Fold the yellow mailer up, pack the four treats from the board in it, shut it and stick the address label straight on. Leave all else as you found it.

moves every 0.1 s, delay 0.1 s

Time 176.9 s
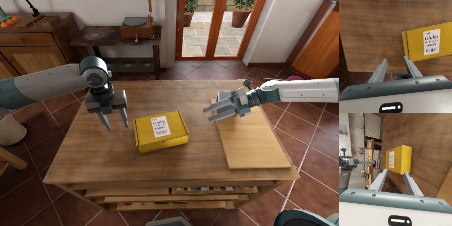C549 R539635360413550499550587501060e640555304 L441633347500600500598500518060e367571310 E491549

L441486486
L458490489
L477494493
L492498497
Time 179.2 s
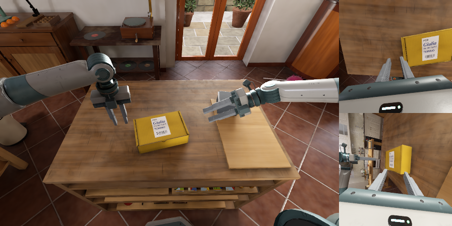C550 R539635360413550499550587501060e640554304 L447636355499600499598501520033e371571313 E491549

L556513528501498499500
L555514528
L555515528
L554517527
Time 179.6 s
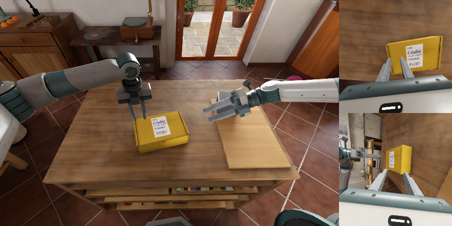C550 R539635360413550499550587501060e640554304 L466641364500600499598500522033e389574323 E491549

L550526522500499499500
L542536517499499499500
L527538509
L513533504e520516501
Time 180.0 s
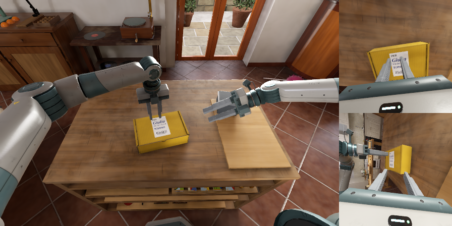C550 R538635360413550499550587501060e640554304 L482650371500600498597500523033e407579328 E491549

L504521501
L500511499
L500507499506500501500
L500506499509500502500
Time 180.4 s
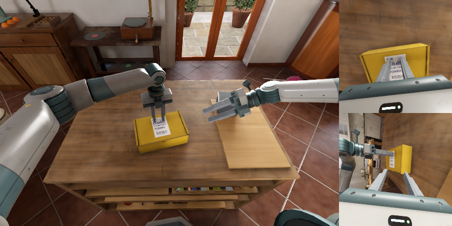C549 R538635360413550499550587501060e640555305 L484656373500600499597500523033e412582329 E491549

L500497498506500501500
L500489495500500499500
L504488481494500498500
L506492468493500498500
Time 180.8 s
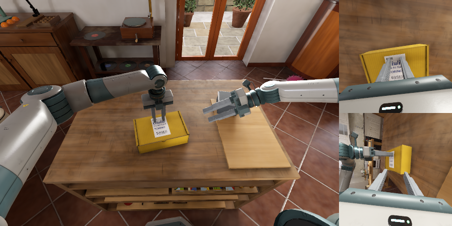C550 R539635360413550499550587501060e640555304 L484655372499600504597500523033e410582328 E491549

L506505468494501499500
L503515478
L501516490
L500510497500500500500
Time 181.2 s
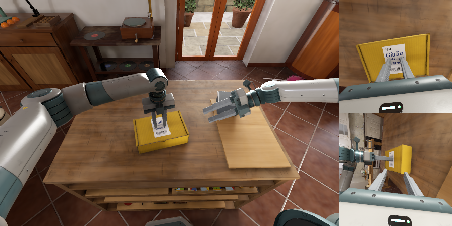C549 R538635360413550499550587501060e640554304 L486656364500600498598500522033e409584328 E491549

L500508498505500501500e498502499
L500506497509500502500e498500500
L500497497506500501500
L501489494499500499500
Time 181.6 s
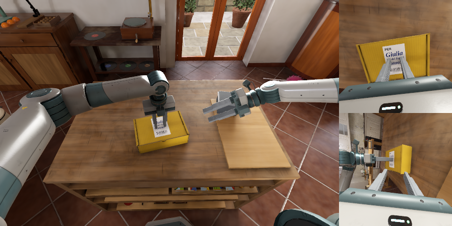C549 R539635360413550499550587501060e640555304 L486656364499600505598500522033e408584328 E491549

L504489480494500498500
L507492469493500498500
L506505469494500499500
L504515479
